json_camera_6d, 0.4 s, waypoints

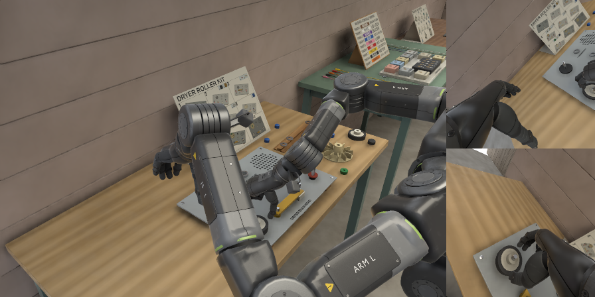R 96 180 1009, 0 85 52, -98 -11 18, 55, tips 15 12 124, 24 82 125, 6 82 125, -10 40 66, -21 39 57. L -77 78 772, 1 85 53, 58 42 -70, 96, tips 15 12 123, 21 -106 124, 4 -106 125, -13 -107 122, -28 -104 102. Base. Camera 774, -1 -85 -52
{"right": {"position": [0.096, 0.180, 1.009], "rotation": [-0.212, 0.513, -0.832, -0.977, -0.109, 0.181], "gripper": 0.055, "thumb": [0.015, 0.012, 0.124], "index": [0.024, 0.082, 0.125], "middle": [0.006, 0.082, 0.125], "ring": [-0.010, 0.040, 0.066], "little": [-0.021, 0.039, 0.057]}, "left": {"position": [-0.077, 0.078, 0.772], "rotation": [0.818, -0.310, 0.485, 0.576, 0.425, -0.699], "gripper": 0.096, "thumb": [0.015, 0.012, 0.123], "index": [0.021, -0.106, 0.124], "middle": [0.004, -0.106, 0.125], "ring": [-0.013, -0.107, 0.122], "little": [-0.028, -0.104, 0.102]}, "base": [0.000, 0.000, 0.000]}

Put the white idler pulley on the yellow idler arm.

{"right": {"position": [0.152, 0.109, 1.077], "rotation": [-0.237, 0.518, -0.822, -0.971, -0.122, 0.204], "gripper": 0.065, "thumb": [0.015, 0.006, 0.125], "index": [0.024, 0.087, 0.125], "middle": [0.006, 0.087, 0.125], "ring": [-0.010, 0.040, 0.066], "little": [-0.021, 0.039, 0.059]}, "left": {"position": [-0.077, 0.077, 0.772], "rotation": [0.818, -0.309, 0.486, 0.576, 0.425, -0.699], "gripper": 0.096, "thumb": [0.015, 0.012, 0.123], "index": [0.021, -0.106, 0.124], "middle": [0.004, -0.106, 0.125], "ring": [-0.013, -0.107, 0.122], "little": [-0.028, -0.104, 0.102]}, "base": [0.000, 0.000, 0.000]}
